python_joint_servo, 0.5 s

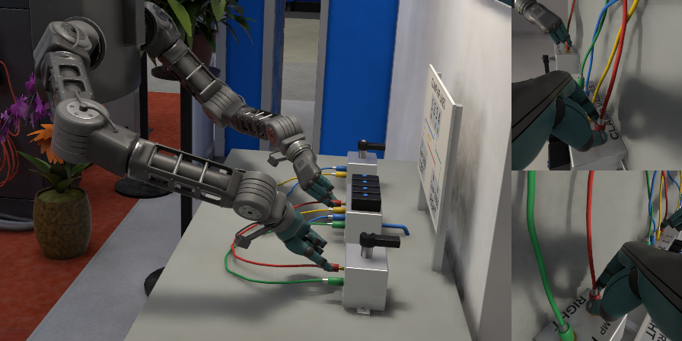R joints 56 58 -70 68 -64 39 37, 681 -413 893, 83 -7 -56, -18 90 -39, 2, tips 15 35 124, 16 59 125, 7 45 62, -10 43 55. L joints 41 10 -55 80 24 -41 -47, 646 -69 895, 75 8 -65, -8 100 3, 4, tips 14 -33 124, 16 -58 125, 7 -45 62, -10 -44 55. Torso joints 380. Base. Camera 816 -1644 1518, -21 92 -33, 97 24 3
right.servo_j([0.984, 1.009, -1.228, 1.182, -1.113, 0.687, 0.638])
right.gripper.move(0.002)
right.move_thumb(0.015, 0.035, 0.124)
right.move_index(0.016, 0.059, 0.125)
right.move_middle(0.007, 0.045, 0.062)
right.move_ring(-0.010, 0.043, 0.055)
left.servo_j([0.708, 0.174, -0.967, 1.392, 0.412, -0.722, -0.823])
left.gripper.move(0.004)
left.move_thumb(0.014, -0.033, 0.124)
left.move_index(0.016, -0.058, 0.125)
left.move_middle(0.007, -0.045, 0.062)
left.move_ring(-0.010, -0.044, 0.055)
torso.move(0.380)
base.move(0.000, 0.000, 0.000)

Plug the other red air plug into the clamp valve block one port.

right.servo_j([1.009, 0.958, -1.216, 1.106, -1.113, 0.706, 0.607])
right.gripper.move(0.000)
right.move_thumb(0.019, 0.065, 0.110)
right.move_index(0.022, 0.029, 0.110)
right.move_ring(-0.010, 0.043, 0.056)
left.servo_j([0.765, 0.179, -0.983, 1.323, 0.521, -0.672, -0.910])
left.gripper.move(0.000)
left.move_thumb(0.016, -0.056, 0.115)
left.move_index(0.020, -0.037, 0.116)
left.move_middle(0.007, -0.045, 0.063)
left.move_ring(-0.010, -0.044, 0.056)
